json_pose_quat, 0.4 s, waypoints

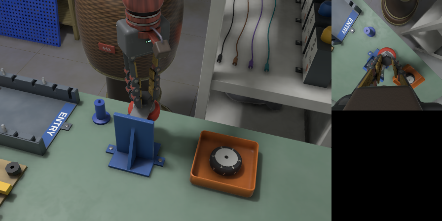R 508 266 144, 1 0 -100, -76 65 0, 30. Camera 1018 484 646, -67 -22 -71, -34 94 4
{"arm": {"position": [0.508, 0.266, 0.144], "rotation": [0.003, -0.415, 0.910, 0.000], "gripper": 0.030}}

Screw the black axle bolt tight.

{"arm": {"position": [0.507, 0.265, 0.144], "rotation": [0.006, -0.363, 0.932, 0.003], "gripper": 0.044}}
